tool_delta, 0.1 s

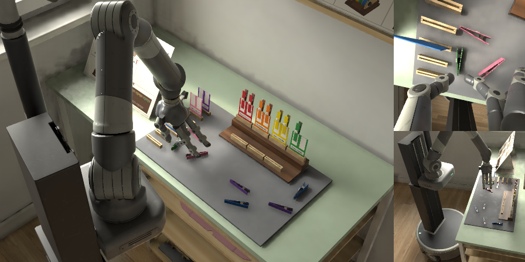R -85 1298 1306, 2 100 -1, 85 -2 -52, 21, tips 0 -24 176, 30 122 160, 0 21 178, -30 119 162. Base. Camera 1361, 0 69 72, 100 0 0

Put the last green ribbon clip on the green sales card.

R501500513500500502490t500506498i500501498m500492497r500504496 B500500500
